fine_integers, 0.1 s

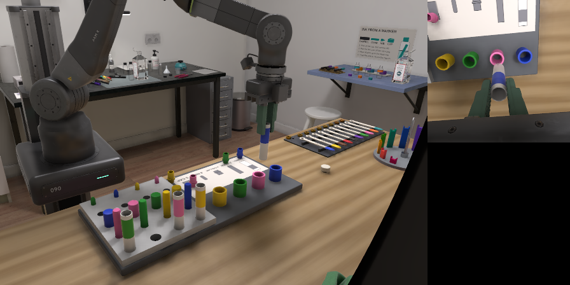R 506 372 183, 0 -1 -100, -6 100 -1, 20. Camera 1061 -174 464, -75 53 -39, 57 82 1
50633,37167,18336,931,-31371,153,2024

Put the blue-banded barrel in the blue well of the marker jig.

49877,42032,16828,931,-31369,56,1800
